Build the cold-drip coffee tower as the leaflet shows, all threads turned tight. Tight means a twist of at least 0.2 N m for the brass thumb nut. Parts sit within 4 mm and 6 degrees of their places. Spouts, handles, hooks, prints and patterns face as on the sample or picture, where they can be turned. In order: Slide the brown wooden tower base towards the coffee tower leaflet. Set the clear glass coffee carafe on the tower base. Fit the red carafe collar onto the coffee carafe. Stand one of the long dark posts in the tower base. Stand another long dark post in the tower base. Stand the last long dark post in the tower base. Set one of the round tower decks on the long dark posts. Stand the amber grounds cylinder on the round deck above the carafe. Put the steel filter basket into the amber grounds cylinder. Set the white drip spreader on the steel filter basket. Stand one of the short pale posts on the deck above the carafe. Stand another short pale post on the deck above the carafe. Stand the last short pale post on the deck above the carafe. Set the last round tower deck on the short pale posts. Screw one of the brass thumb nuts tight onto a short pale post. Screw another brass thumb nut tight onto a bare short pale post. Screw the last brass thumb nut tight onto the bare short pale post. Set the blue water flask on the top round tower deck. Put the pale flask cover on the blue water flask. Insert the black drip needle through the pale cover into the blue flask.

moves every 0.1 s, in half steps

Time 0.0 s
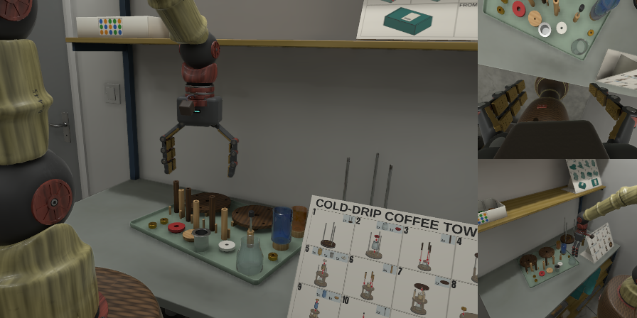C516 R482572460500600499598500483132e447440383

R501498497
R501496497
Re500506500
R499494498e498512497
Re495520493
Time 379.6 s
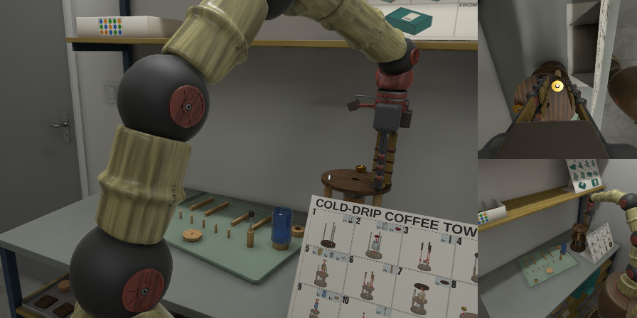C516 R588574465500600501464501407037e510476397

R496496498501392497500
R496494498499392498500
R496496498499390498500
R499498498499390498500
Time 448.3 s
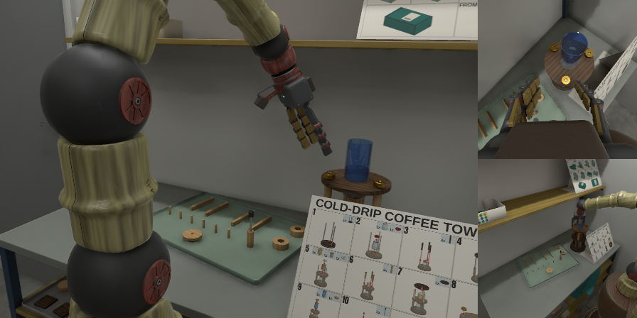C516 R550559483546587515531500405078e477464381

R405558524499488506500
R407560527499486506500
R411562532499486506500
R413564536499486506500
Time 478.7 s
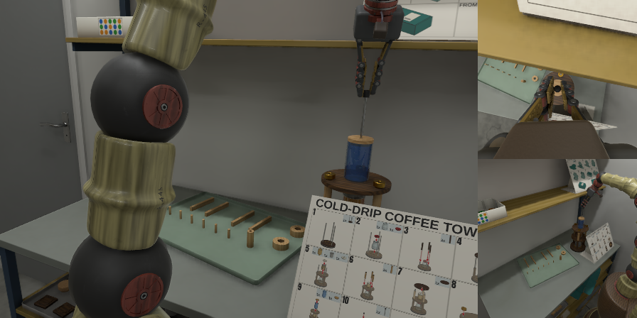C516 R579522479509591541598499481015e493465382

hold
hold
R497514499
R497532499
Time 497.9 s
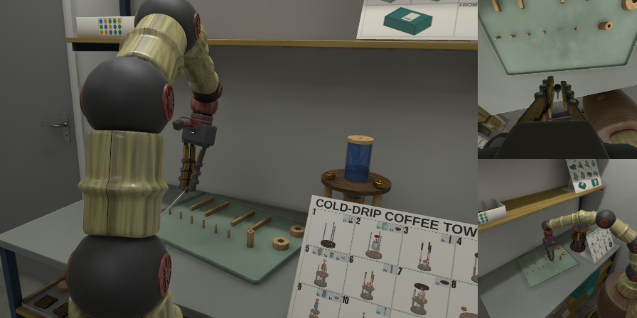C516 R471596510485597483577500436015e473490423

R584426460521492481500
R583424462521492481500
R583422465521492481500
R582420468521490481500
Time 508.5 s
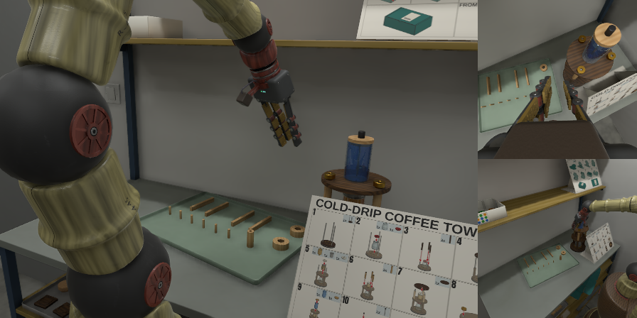C516 R534555483538587531564500423027e469469365

R440532522492522513500
R452524516494514509500
R468516510
R481508504501502504500
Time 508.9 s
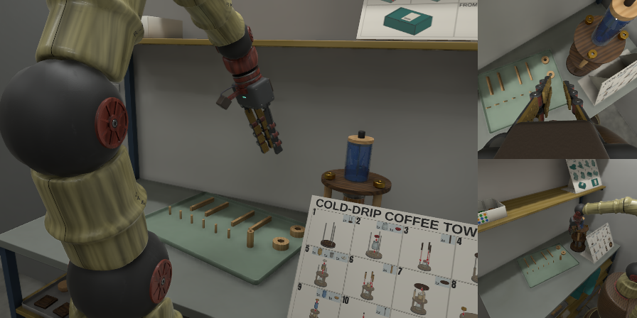C516 R524560487536590524557499418027e471469372

R491502501
hold
R502498499500500500500
hold
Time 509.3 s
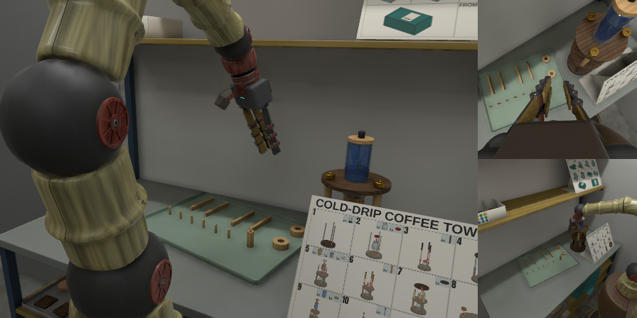C516 R524561487535590524557500418027e471469372

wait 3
R502496496
R505496497
hold
hold
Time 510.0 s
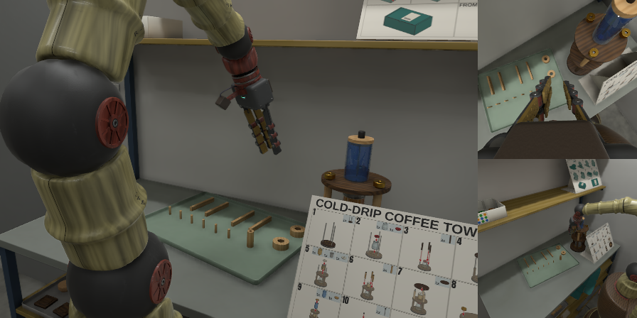C516 R524560487535590524557500418027e471469372

R501498497
hold
hold
hold
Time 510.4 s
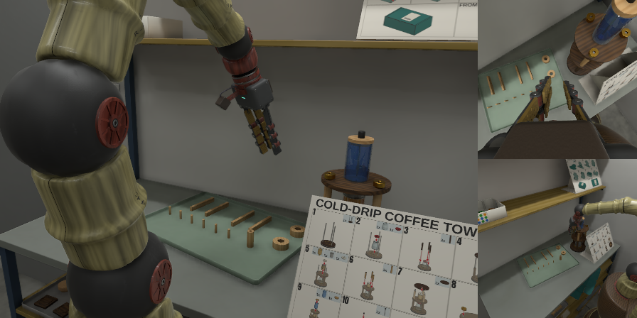C516 R524560487535590524557500418027e471469372

hold
hold
hold
hold
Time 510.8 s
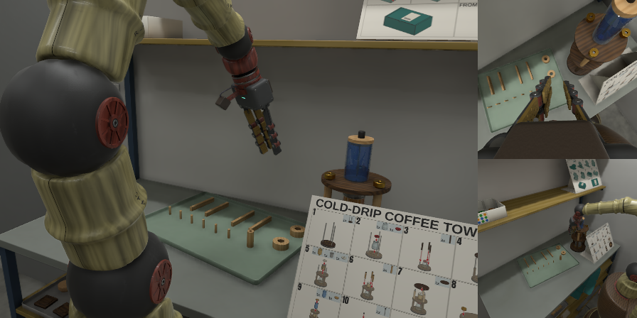C516 R524560487535590524557500418027e471469372

done
